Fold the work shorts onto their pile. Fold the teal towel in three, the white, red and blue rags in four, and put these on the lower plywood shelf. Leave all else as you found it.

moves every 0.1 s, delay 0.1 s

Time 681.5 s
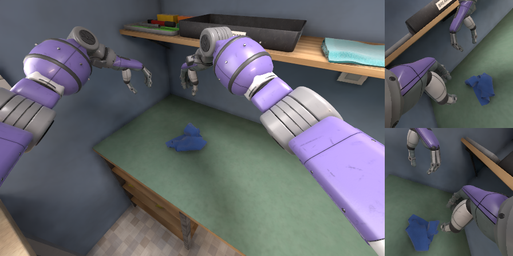C542 R502576391496600506448493585044t515517624i521576625m504576625r487577622e550547304 L453576395514598510421517441044t515482624i521424625m504424625r488423621e422547307 E505542

R500521501e510538512 L500521501e489537505
R500526500e509542511 L500526499e490540505
R500525500e507540509 L500525499e491539504
R500520500e505534508 L500520500e494533504
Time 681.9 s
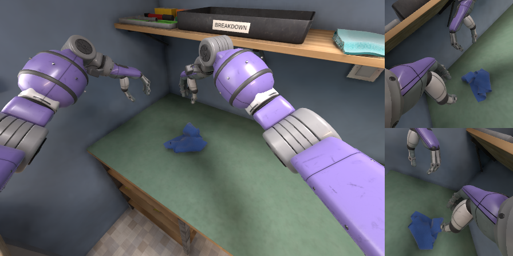C542 R501580382496600503448495585044t515517624i521576625m504576625r487577622e552556300 L452580386513599508421515441044t515482624i521424625m504424625r488423621e417555300 E505542

R500520499e504532508 L500519500e495531504
R500518500e503530507 L500518500e495529504
R500517500e502529507 L500518500e496528504
R500517500e502528506 L500517500e497527504
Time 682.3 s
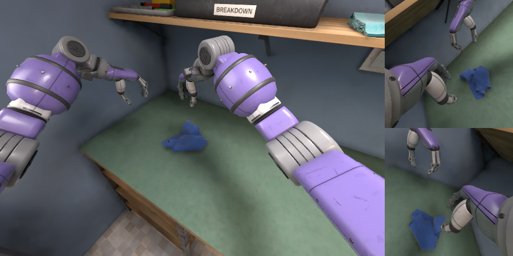C542 R500578375496600504448495585044t515517624i521576625m504576625r487577622e554561297 L451578379513599508421516441044t515482624i521424625m504424625r488423621e414561295 E505542

R500518500e501528505 L500518500e497527503
R500520500e501529505 L500520500e497528503
R500519500e501527504 L500519500e498527502
R500520500501500500500e501528503 L500520499e499528502
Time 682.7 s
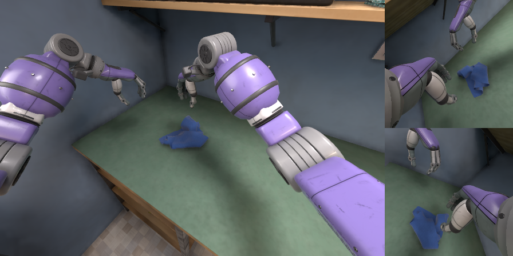C542 R500575371496600504448495585044t515517624i521576625m504576625r487577622e554563295 L451575374513599508421516441044t515482624i521424625m504424625r488423621e412562292 E505542

R500519500e500527503 L500519500501500500500e499526502
R500519500e499525503 L500519500e499525502
R500519500e499524503 L500519500e499524502
R500519500e499524503 L500519500e500524502
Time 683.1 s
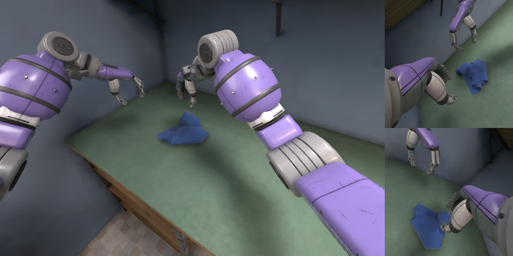C542 R499574368496600505448494585044t515517624i521576625m504576625r487577622e553564293 L451574371513599509421516441044t515482624i521424625m504424625r488423621e412563290 E505542

R500520500e499524502 L500520500e500524502
R500520500e499524502 L501520500e500524501
R500519500e499524502 L500519501501500500500e500524501
R500518500501500500500e498523502 L500518500e500523502
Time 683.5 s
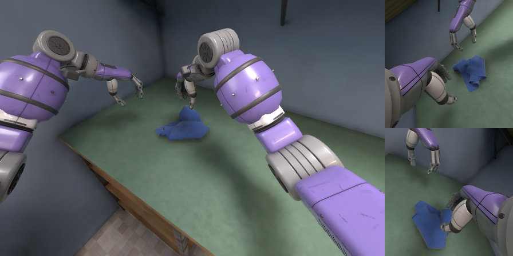C542 R499573366496600505448494585044t515517624i521576625m504576625r487577622e553563292 L451573369513599509421516441044t515482624i521424625m504424625r488423621e411562289 E505542

R499514500e498521502 L500514500e500521502
R499508500e497514502 L500508500e501514503
Re498507500
hold
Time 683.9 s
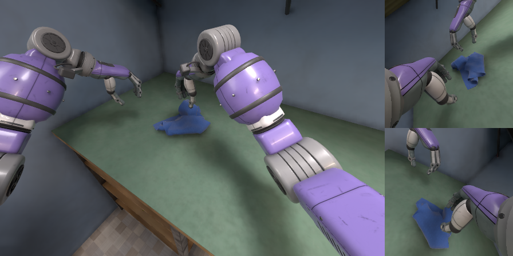C542 R499571364496600506448493585044t515517624i521576625m504576625r487577622e552564291 L450571368513599510421517441044t515482624i521424625m504424625r488423621e411562288 E505542

hold
hold
hold
R501501500
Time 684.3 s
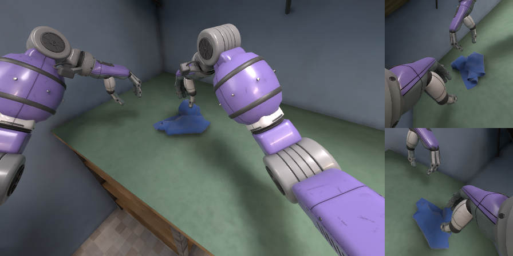C542 R499571364496600506448493585044t515517624i521576625m504576625r487577622e552564291 L450571368513599510421517441044t515482624i521424625m504424625r488423621e411562288 E505542

R503501500 L502500501 B500500501
R505501500500501500500 L505500502500501499500 B500500504
R508501500 L509500503500502500500 B500500507
R511500500500502500500 L512501503500502500500 B500500510
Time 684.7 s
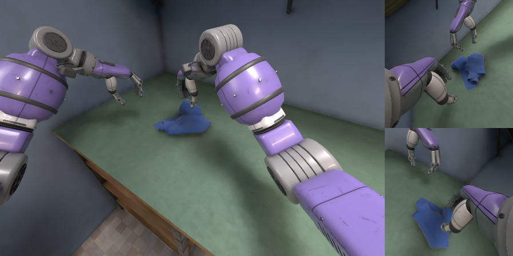C542 R500571364496600506449493585044t515517624i521576625m504576625r487577622e553564291 L452571368514598510420517442044t515482624i521424625m504424625r488423621e412562289 E505542

R515500500500503500500 L515501504501503500500 B500500513
R518500500500503500500 L518501505500503500500 B500500516
R520500499500503500500 L520500506500503500500 B500500518
R522501499500504500500 L523500506500504500500 B500500519
